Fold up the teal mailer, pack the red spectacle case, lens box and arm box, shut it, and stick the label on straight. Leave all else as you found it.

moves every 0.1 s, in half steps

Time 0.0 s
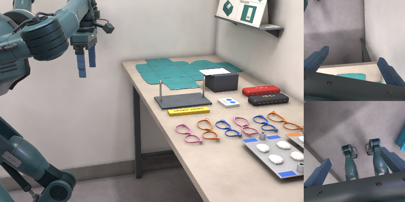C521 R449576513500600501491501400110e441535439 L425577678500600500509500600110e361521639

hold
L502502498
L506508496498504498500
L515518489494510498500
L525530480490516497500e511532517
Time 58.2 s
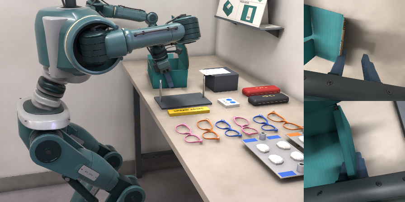C521 R521619602533594503510500401009e531547533 L510612689516596478492524597039e430544683

L495466454
L499444452498504502516
L500442444e492470497
L504456434
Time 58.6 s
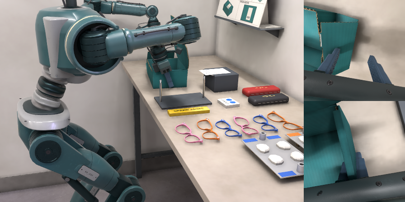C521 R521619602533594504512500401009e531547533 L509602678514596476494525597064e427540683

L507476425
L507496421500500500496
L509516421
L511530427e522494495
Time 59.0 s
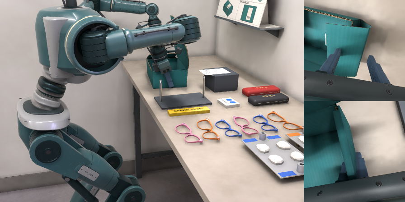C521 R521619602533594504512500401009e531547533 L511600661515596476493525597060e429538683

L509532451508500501500
L506528476518498501500
L507532491522496497500
R502516504500502496513 L510538501524496492493
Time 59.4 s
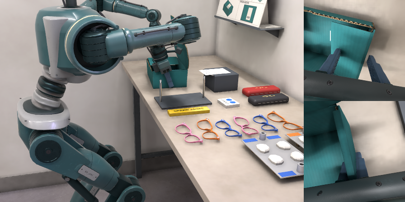C521 R521619602533594504512500401009e531547533 L512606653515598487492514599061e433535681

R502512504 L513540507523496488500
R502506504 L515536509521496485484
R502500504 L515532511515496483500
R500496504 L513530511507498482490
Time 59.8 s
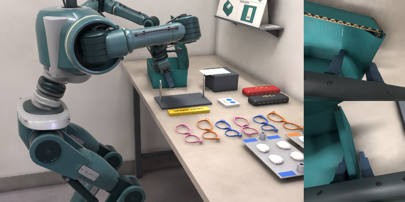C521 R521619603533594504512500401022e531546533 L515613655526597502490500599043e435536681

R500498502 L509522511501500484500
R500498502 L505516512501500490490
L503516512502500496488
L501518512500500498490
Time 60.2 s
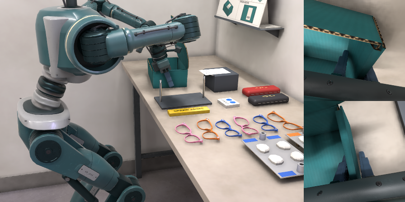C521 R521618603534594504511500401022e531546534 L516616657534594503490500600027e432539682

L499520516502500500490
L499522516502500502490
L499522512504498504490
L497522512504498504490
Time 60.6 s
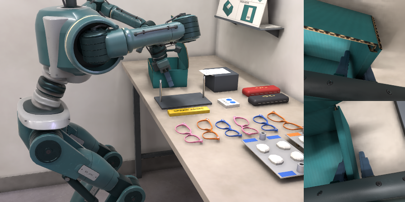C521 R521618603534594504511500401022e530546534 L516616658535594501490502600022e431539682

L497522508504500502490
hold
hold
L498518506502500504493
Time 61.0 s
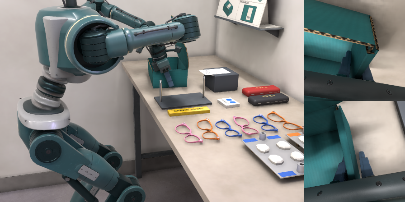C521 R521618603534594504511500401022e530546534 L516617659536593503490501600016e431540682

hold
R500500500 L498516502
R500500498
hold
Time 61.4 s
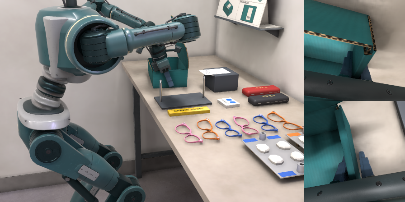C521 R521618603534594504511500401022e531546534 L516617659535594503490500600011e431540682

hold
hold
R502498502500502502526 L498516500
R504496502 L498522500
L500526500
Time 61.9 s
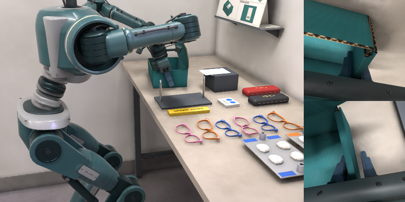C521 R521617603534594504510500401033e531546534 L516618659535594503490500600010e432540682

L500528500
R502500500 L500526498498500502496
L500530500498500502509e504518502
R502502502 L500532500498500502490e504518502
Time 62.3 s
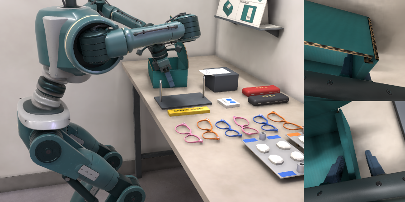C521 R522617602534594504510500401048e531546533 L516620659535594504490500600010e432541682

L500526500498500502538e502514502
L500506500e500502500
L498490498
L500486500
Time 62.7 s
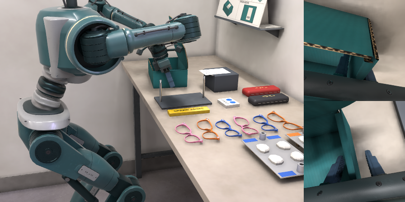C521 R522618603533594504510500401048e531546533 L516620659533594503490500600027e432541682

L500490500
L500498500
hold
hold
hold
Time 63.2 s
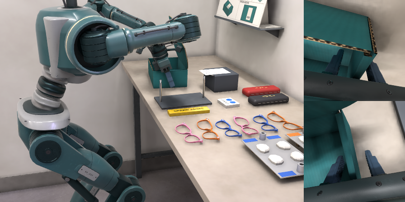C521 R522617603534594504510500401048e531546533 L516618659534594503490500600048e431541683

hold
hold
R498500498 L498500500
hold
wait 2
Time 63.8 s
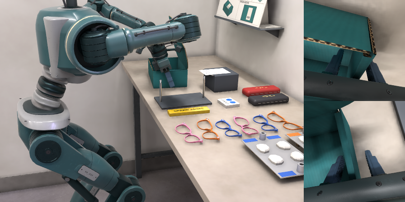C521 R521617602534594504510500401048e531546533 L516618659534594503490500600048e431541683

R488440501 L492436501
R474380496 L480376499502500502500
R454370477498500504500 L450366497501500510500e450458499
R447396451497500510500 L419392493499500520500e446462498
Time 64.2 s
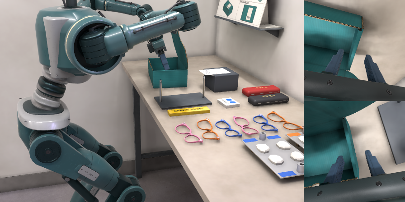C521 R516597600532595504511500401048e530535531 L510598659531595503490500599048e424535683

R456430413497500514500 L394426469498500528500
R468458376499500516500 L378454440496500534500
R482478357499500516500 L379478422498500534500
R490490352497500516500 L388490419498502532500e490482495
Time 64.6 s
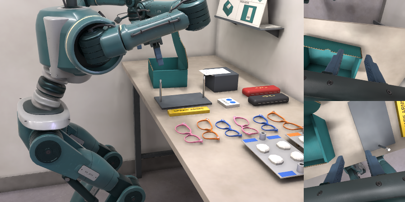C521 R509586572521598503511501401048e534531509 L483586645507600501490500599048e415532683

R496498352495500516500 L428496449497500520500
R504500353495500516500 L475500482499500508500
R516502355495500520500
R533502362493502522500
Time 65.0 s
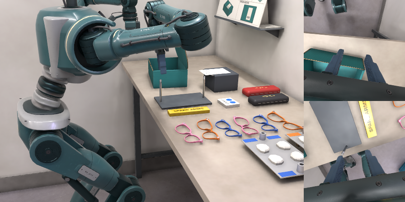C521 R511585540508600501511500401048e529538472 L477586640501600500490500600048e414530682

R567502397495502518500e438538380
R596502435497500514500
R568502469
R525504488498500502500
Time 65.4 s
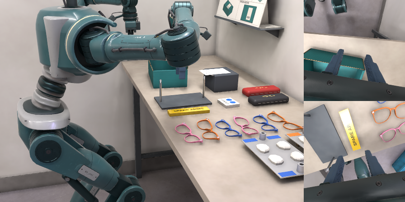C521 R526585528500600500511500401048e519544455 L477586640500600500490500600048e414530682

R504502498
hold
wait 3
B500497498
B501494496
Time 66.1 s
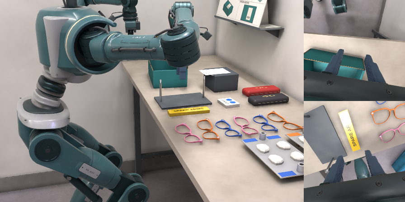C521 R526586528500600500511500401048e519544454 L477586640500600500490500600048e414530682

B501490494
B501487491
B501484489
B502482488
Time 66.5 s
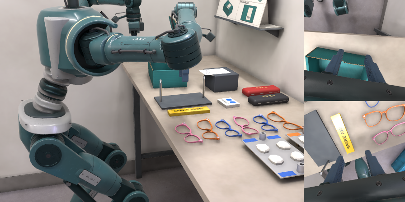C521 R528586520500600500508500400048e519544447 L482586634500600500493500600048e420530677

B502479486
B502476484
B502474482
B502472481
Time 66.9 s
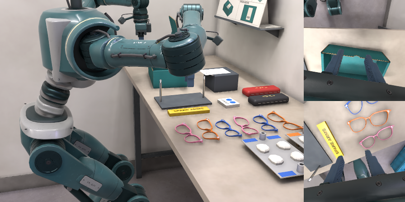C521 R531586506500600500503500400048e519544433 L491586622500600500498500600048e431530668

B503469480
B503467478
B503466477
B502465476
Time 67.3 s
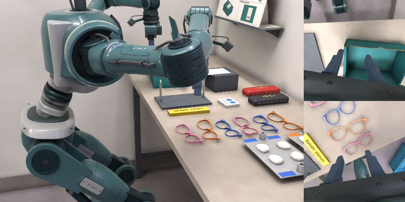C521 R535586487500600500497500400048e518544415 L502586605500600500504500600048e446530655

B502464476
B503462475
B503461474
B503461474
